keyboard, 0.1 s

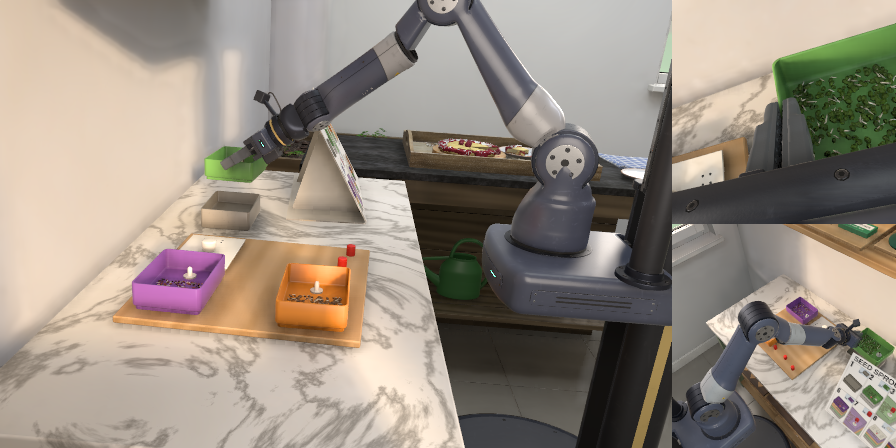R -214 317 1284, -81 57 10, 12 0 99, 3. Base. Camera 466, 2 33 95, 100 -7 0

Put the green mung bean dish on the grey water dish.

> d1 f11 w2 x3
